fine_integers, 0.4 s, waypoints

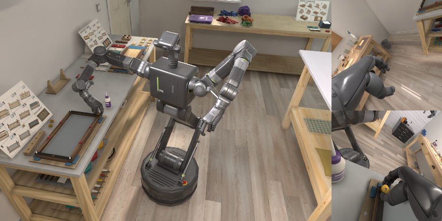R 348 -383 62, -1 0 -100, -10 99 0, 21, tips 15 29 124, 24 63 125, 6 66 125, -10 40 67, -21 39 59. L 332 394 271, 0 0 -100, -95 30 0, 46, tips 15 -16 124, 24 -77 125, 6 -77 125, -10 -40 66, -22 -39 60. Base. Camera 1235 688 1119, -68 -40 -62, -52 85 1
34768,-38314,6153,1620,-31317,52,2088,1527,2855,12449,2370,6311,12523,647,6575,12523,-989,4005,6653,-2101,3925,5935,33159,39417,27099,18580,-25288,46,4588,1481,-1607,12418,2373,-7692,12518,573,-7698,12484,-1025,-3987,6572,-2158,-3891,5977,0,0,0

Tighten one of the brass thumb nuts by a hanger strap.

34777,-38341,6128,-8948,-30077,120,243,1674,4462,11963,2199,5452,12238,624,5737,12200,-986,4004,6234,-2007,3929,5578,33096,39344,27137,18560,-25245,24,4522,1490,-1638,12418,2369,-7623,12515,598,-7757,12497,-938,-3935,6494,-2128,-3913,5905,18,26,-2
